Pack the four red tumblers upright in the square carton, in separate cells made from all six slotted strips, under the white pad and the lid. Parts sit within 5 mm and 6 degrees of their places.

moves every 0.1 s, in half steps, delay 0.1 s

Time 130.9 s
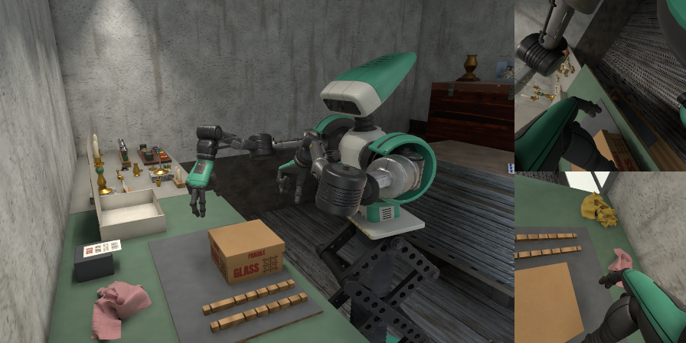C518 R459607504512597522459525412096t515491624i524602625m506603625r490540566l479540559e500581584 L526610529479597489534497406095t515508624i524398626m507398625r490460566l479461560e544568426

hold
hold
hold
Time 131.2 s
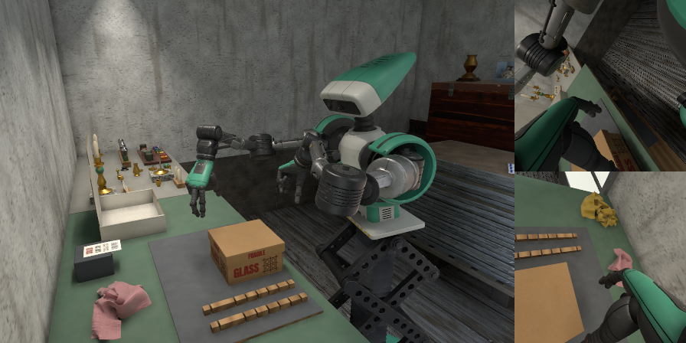C518 R459608504512597522459525412096t515491624i524602625m506603625r490540566l479540559e500581584 L526610529479597489534497406095t515508624i524398626m507398625r490460566l479461560e544568426

done
